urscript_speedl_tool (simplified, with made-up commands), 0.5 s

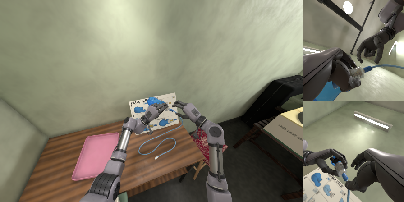R 152 442 447, -54 50 68, -39 -86 32, 44, tips 15 17 125, 23 76 125, 5 76 125, -11 40 66, -27 37 59. L 89 450 479, 77 -1 64, -20 94 27, 26, tips 15 -19 124, 22 -63 125, 5 -58 126, -12 -42 56, -28 -40 51. Base. Head 6 40. Camera 793, 0 64 77, 100 0 0

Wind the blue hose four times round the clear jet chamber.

right: speedl(in_tool([0.018, -0.005, -0.016, -0.01, -0.12, -1.21]), a=5)
right: rq_move(137)
right: set_thumb([0.000, 0.000, 0.000])
right: set_index([0.000, 0.000, 0.000])
right: set_middle([0.000, 0.000, 0.000])
right: set_ring([0.000, 0.000, 0.000])
right: set_little([0.000, 0.000, 0.000])
left: speedl(in_tool([0.009, 0.000, -0.009, -0.08, 0.29, 0.03]), a=5)
left: rq_move(225)
left: set_thumb([0.000, 0.000, 0.000])
left: set_index([0.000, 0.000, 0.000])
left: set_middle([0.000, 0.000, 0.000])
left: set_ring([0.000, 0.000, 0.000])
left: set_little([0.000, 0.000, 0.000])
set_base([0.000, 0.000, 0.000])
set_head([0.00, 0.00])
